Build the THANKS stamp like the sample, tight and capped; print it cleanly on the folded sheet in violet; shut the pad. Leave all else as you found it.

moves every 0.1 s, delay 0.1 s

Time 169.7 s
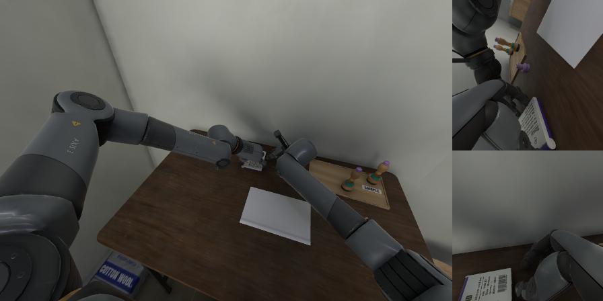C541 R548634396449579535568512572011t517528624i525565625m506544575r487540566e581596274 L526634386517586547402509519053t515502624i527410625m506455563r486457556e430549328 E521541

R500506500
R500506500
R500500500 L500500500500500500500
Rt499500500
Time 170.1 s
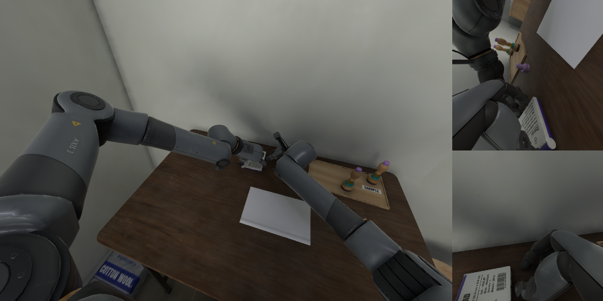C541 R548636396449578535568511573010t518528624i525565625m506544575r487540566e581597274 L526634386517586547402509519053t516502624i527410625m506455563r486457556e430549328 E521541

hold
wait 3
Lt502486501i499513500
R497500501 L500501500499500497500t502478501i498521499m500500501r500500501
R495500501 L500501500499500496500t503470500i498528497e506489502
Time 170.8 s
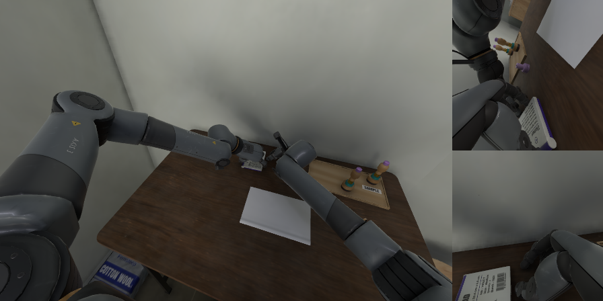C541 R548636396449579535568512572011t517528624i525565625m506544575r487540566e581597273 L526634386517586548402509519053t516502624i527410625m506455563r486457556e430549328 E521541

R495500501 L500501501499500497500t504469500i498529497e506492501
Lt504468500m500500499e503495500
L500501500
hold
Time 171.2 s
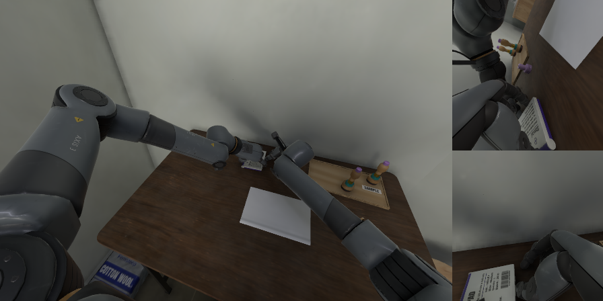C541 R546635396449579535568512572010t517528624i525565625m506544575r487540566e580597274 L526634386520586547403512519052t514502624i527411625m506455564r486457557e432546328 E521541

hold
hold
R499500501t500499500
R497500502 Lt506469500r500500499
R495500502
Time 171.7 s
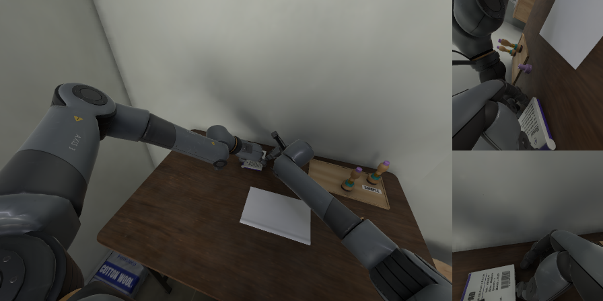C541 R546635397449579535568512572010t516528623i525565625m506544575r487540566e580597274 L526634386520586547403512519052t514502624i527411625m506455563r486457557e432545328 E521541

R495501501t501499500
R496501501
R496501501t502498501
R495501501
R495501501
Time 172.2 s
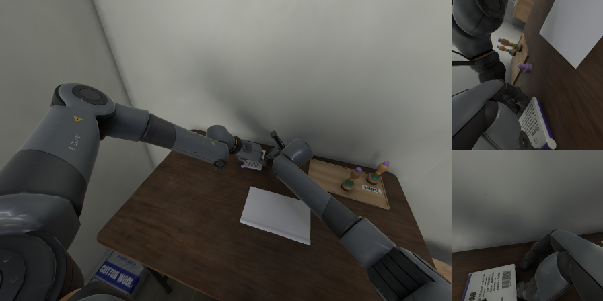C541 R545635397449579535568512572009t516529623i525565625m506544575r487540566e579596275 L526634386520586547402512518052t515502624i527412625m506455563r486457556e432545328 E521541

R495501502t503497501
R495501502t503496501
R494501501t503495501
hold
